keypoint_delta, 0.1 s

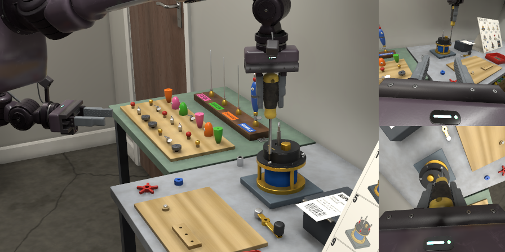R 160 456 1300, 0 100 0, -100 0 0, 33. L -228 531 1443, 98 -1 -20, -20 0 -98, 49. Base. Camera 693, -1 36 93, 100 4 0

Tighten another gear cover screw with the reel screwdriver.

R500500501464499506535500487 L500500500 B500500500
